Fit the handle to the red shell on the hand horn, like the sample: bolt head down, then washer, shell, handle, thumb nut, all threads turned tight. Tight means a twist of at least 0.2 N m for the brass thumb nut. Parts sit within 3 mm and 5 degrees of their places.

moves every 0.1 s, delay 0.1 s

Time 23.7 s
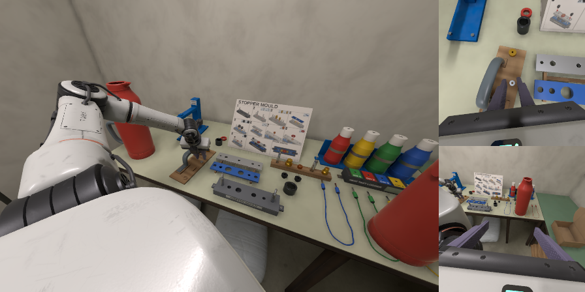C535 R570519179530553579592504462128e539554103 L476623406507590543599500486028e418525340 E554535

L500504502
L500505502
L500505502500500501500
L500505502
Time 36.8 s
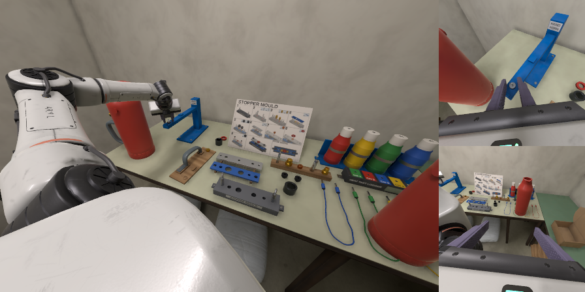C535 R570519179531553579592504462128e539554103 L431582437476573564594500535030e410518331 E554535

L501486498
L501478495
L499474493500499499510
L493476487499497497500
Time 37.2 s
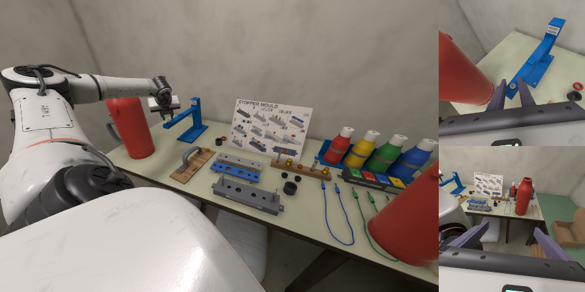C535 R570519179531553579592504462128e539554103 L431575436476573564593499536030e408515328 E554535

L485481478497494495500
L477487470495491493500
L472491466494489491500
L470489465493487489500
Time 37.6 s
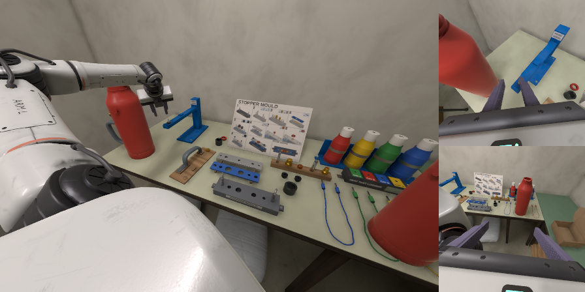C535 R570519179531553579592504462128e539554103 L423568425477578557589493546040e403508319 E554535

L472482466493487489500
L475476469493488490500
L479472473494489490500
L483474480496490491500
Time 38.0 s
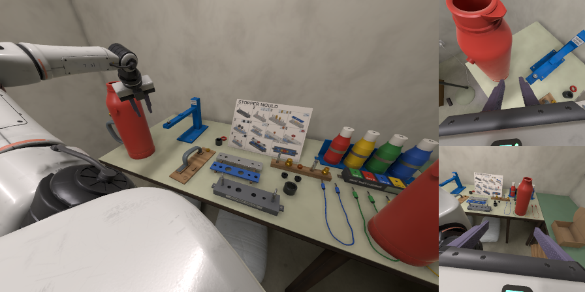C535 R570519179531553579592504462128e539554103 L411559411481587545577485562040e399503308 E554535

L488480485497493494500
L493489491498496497500
L498496497
hold
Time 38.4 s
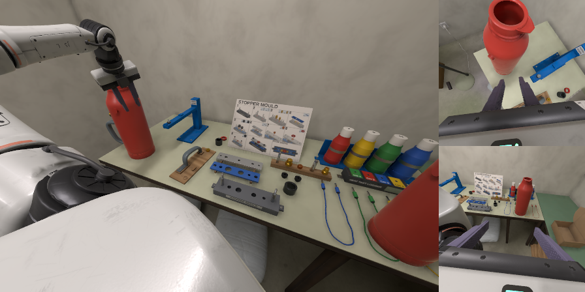C535 R570519179530553579592504462128e539554103 L407551405484590541569481570040e398502306 E554535

hold
hold
hold
B500500498
B500500492
